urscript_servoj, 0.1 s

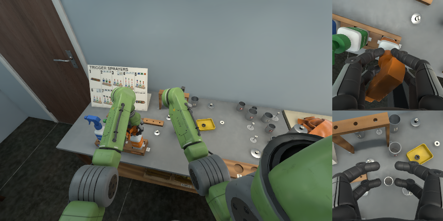R joints 4 -14 79 39 131 91 -77, 619 -326 201, 42 -40 -82, -69 -72 0, 25, tips 18 -21 131, 18 20 131, -18 20 131, -18 -21 131. L joints -26 21 52 30 43 -123 141, 580 -45 181, 6 -3 -100, -30 -95 1, 11, tips 18 13 146, 18 -14 146, -18 -14 145, -18 14 146. Torso joints 785. Base. Head -22 48. Camera 107 -30 830, 62 -25 -74, -37 -93 0
servoj([0.0643, -0.2370, 1.3747, 0.6737, 2.2794, 1.5908, -1.3436]) # right
rq_move(205) # right
set_thumb([0.018, -0.021, 0.131]) # right
set_index([0.018, 0.020, 0.131]) # right
set_middle([-0.018, 0.020, 0.131]) # right
set_ring([-0.018, -0.021, 0.131]) # right
servoj([-0.4515, 0.3637, 0.9069, 0.5285, 0.7456, -2.1465, 2.4637]) # left
rq_move(233) # left
set_thumb([0.018, 0.013, 0.146]) # left
set_index([0.018, -0.014, 0.146]) # left
set_middle([-0.018, -0.014, 0.145]) # left
set_ring([-0.018, 0.014, 0.146]) # left
set_torso([0.785])
set_base([0.000, 0.000, 0.0000])
set_head([-0.3815, 0.8348])

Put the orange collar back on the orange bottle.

set_index([0.018, 0.020, 0.130]) # right
set_middle([-0.018, 0.021, 0.131]) # right
set_ring([-0.018, -0.020, 0.131]) # right
servoj([-0.4545, 0.4255, 0.8717, 0.4701, 0.7522, -2.1675, 2.4780]) # left
rq_move(255) # left
set_thumb([0.017, 0.008, 0.144]) # left
set_index([0.021, -0.003, 0.142]) # left
set_middle([-0.014, -0.007, 0.143]) # left
set_ring([-0.014, 0.004, 0.142]) # left
set_base([0.000, 0.000, -0.0001])
